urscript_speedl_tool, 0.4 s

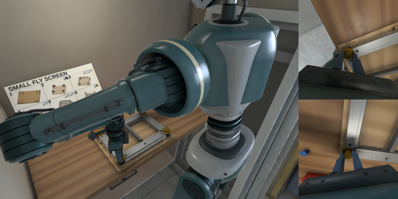R -61 602 833, 0 100 0, -51 0 -86, 23. L -143 602 524, 0 100 0, -5 0 100, 25. Base. Camera 1479, -2 54 84, 100 4 0

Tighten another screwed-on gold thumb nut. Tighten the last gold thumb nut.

speedl(in_tool([0.000, -0.001, 0.000, 0.00, 0.00, 2.09]), a=5) # right
rq_move(219) # right
speedl(in_tool([-0.001, -0.001, 0.001, -0.01, 0.01, 2.07]), a=5) # left
rq_move(217) # left
set_base([0.000, 0.000, 0.000])
